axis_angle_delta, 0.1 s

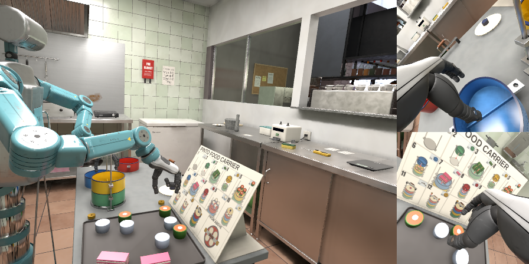R 543 -359 933, 2 9 -100, 96 -27 0, 37, tips 15 11 125, 15 82 125, 6 44 74. L 388 151 863, 5 1 -100, -100 -4 -5, 81, tips 15 1 124, 21 -95 125, 4 -95 125. Base. Camera 273 -1104 1279, 45 88 -16, 89 -45 6

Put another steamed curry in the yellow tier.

right position: 2.0 -3.8 -2.9; rotation: 0.32 -0.14 -0.94 9.1; thumb: 0.0 0.0 0.0; index: 0.0 0.0 0.0; middle: 0.0 0.0 0.0
left position: 0.0 0.0 0.0; gripper: 8.1; thumb: 0.0 0.0 0.0; index: 0.0 -0.1 0.0; middle: 0.0 0.0 0.0
base: 0.0 0.0 0.0
